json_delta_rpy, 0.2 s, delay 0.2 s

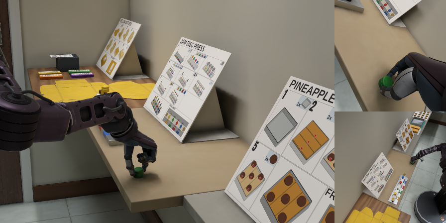R 321 -406 19, 0 0 -100, 100 -9 0, 12, tips 13 21 104, 13 55 105, 5 36 62, -9 33 55, -18 33 50. Base. Camera -423 -1148 463, 72 63 -27, 66 -75 1

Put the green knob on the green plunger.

{"arm": {"position": {"x": 1.1, "y": 0.4, "z": 20.3}, "grip": 0.00, "middle": {"middle_x": 0.0, "middle_y": 0.1, "middle_z": -1.7}, "little": {"little_x": 0.8, "little_y": 0.0, "little_z": -1.0}}}
